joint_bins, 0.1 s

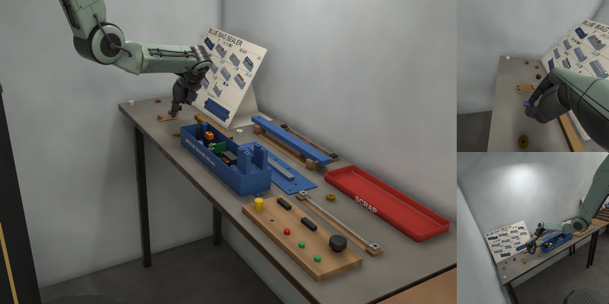R joints -11 12 66 41 -65 -50, 519 242 66, -26 19 -95, 59 81 1, 1, tips 20 41 149, 21 70 150, 8 54 76, -13 52 67. Torso joints 836. Base. Camera -225 -1154 671, 51 74 -43, 83 -56 2

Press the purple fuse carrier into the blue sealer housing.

128 133 113 133 131 116 0 128 128 128 128 128 128 128 128 128 128 128 128 128 128 128 128
